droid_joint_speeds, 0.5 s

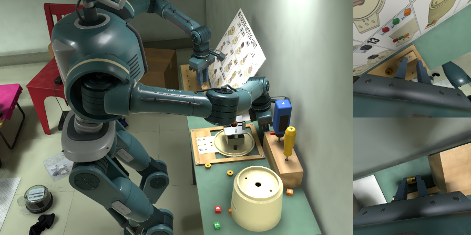R joints 82 12 -109 69 -103 64 -111, 557 -51 816, 21 -3 -98, -9 -100 1, 23. L joints 66 64 -87 118 72 -80 10, 373 268 852, 0 1 -100, -72 -69 0, 25. Torso joints 407. Base. Camera 217 -1039 1734, 2 78 -63, 99 -8 -7

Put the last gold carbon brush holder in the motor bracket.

[0.14, 0.12, 0.03, 0.28, 0.01, 0.14, 0.25, 1.00, 0.00, 0.00, 0.00, 0.00, 0.00, 0.00, 0.00, 0.78, 0.000, 0.000, 0.000, 0.000]
